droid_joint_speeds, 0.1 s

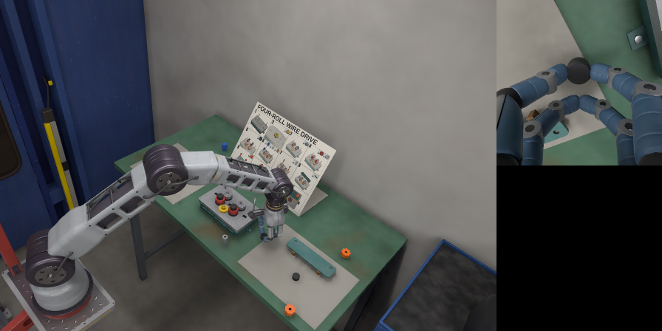R joints 27 47 70 0 63 -90, 911 -310 48, 0 1 -100, 46 89 1, 19, tips 18 -17 146, 18 18 146, -18 5 143, -18 -6 143. Torso joints 378. Base. Camera 125 -819 1156, 59 48 -65, 69 -72 9

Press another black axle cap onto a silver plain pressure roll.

[-0.17, -0.25, -0.10, 0.00, 0.36, 0.08, 0.97, 0.000, 0.000, 0.000, 0.000, 0.000, 0.000, 0.000, 0.000, 0.000, 0.000, 0.000, 0.000, 0.000, 0.000, 0.000, 0.00]
